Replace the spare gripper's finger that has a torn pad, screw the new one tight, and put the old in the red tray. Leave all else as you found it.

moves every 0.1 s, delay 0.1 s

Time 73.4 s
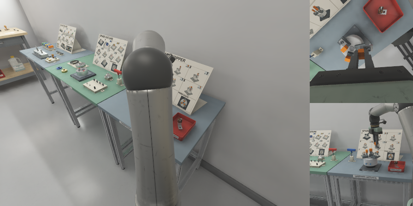C538 R495601409505600507527505404015e494535315

R484521509503491498500
R495529503
R500524500
R500515499
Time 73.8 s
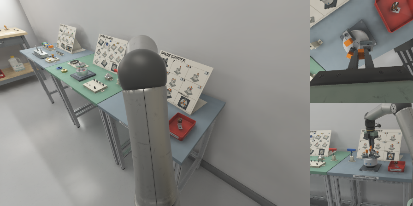C538 R491611411506599510535507406015e492536317

R500508499
hold
hold
hold
R501505501499500501500
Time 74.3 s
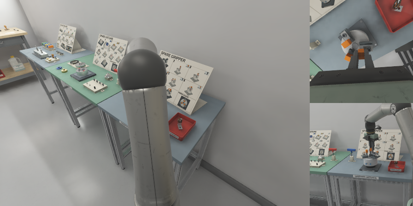C538 R491613411506599510535507406015e492536317

R501509501
R500508501
R500504500
R500502500
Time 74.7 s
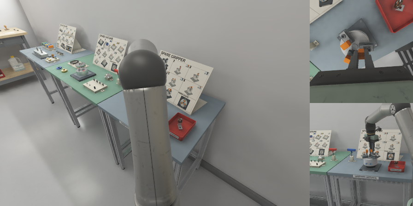C538 R491616412505599509535506406015e492537319

R500501499
R499499498
R499500498
R499500499497500502500
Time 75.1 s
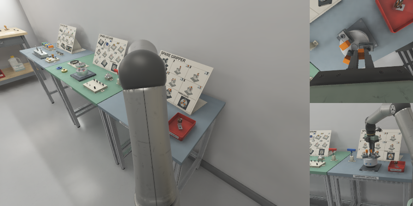C538 R491617411505599509535507406015e492537318

R500501500493500504500
R500502500493500504500
R500502500494500503500
R500503500496500502500
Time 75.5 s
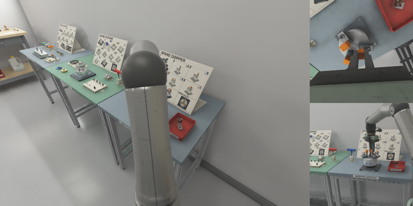C538 R491617412501600502534502406015e493539323

R500504501
R500503500
hold
hold
